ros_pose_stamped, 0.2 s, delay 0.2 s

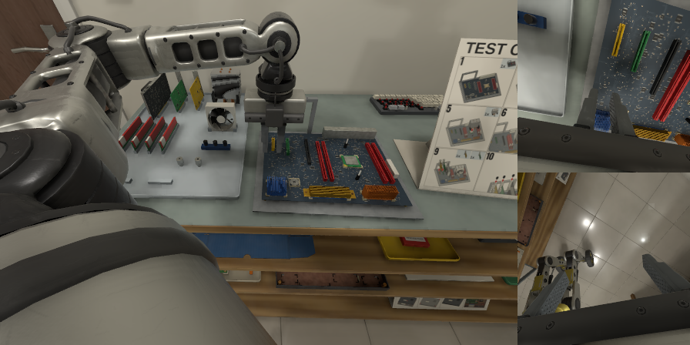R 333 -439 273, 0 0 -100, 0 -100 0, 110. L 381 314 75, 0 0 -100, 69 -72 0, 19. Base. Head 46 45. Camera 96 59 369, 49 51 -70, 72 -69 0
right_pose: {position: {x: 0.3335, y: -0.4388, z: 0.2726}, orientation: {x: 1.000, y: 0.000, z: 0.000, w: 0.000}}
right_gripper: {position: 0.1100}
left_pose: {position: {x: 0.3813, y: 0.3144, z: 0.0750}, orientation: {x: 0.928, y: 0.372, z: 0.001, w: 0.001}}
left_gripper: {position: 0.0191}
base: {forward: 0.0000, left: 0.0000, turn_left: 0.000}
head: {pan: 0.809, tilt: 0.779}

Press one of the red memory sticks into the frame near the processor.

right_pose: {position: {x: 0.3333, y: -0.4390, z: 0.2719}, orientation: {x: 1.000, y: 0.000, z: 0.000, w: 0.000}}
left_pose: {position: {x: 0.3425, y: 0.4103, z: 0.0766}, orientation: {x: 0.926, y: 0.376, z: 0.001, w: 0.001}}
head: {pan: 0.807, tilt: 0.779}
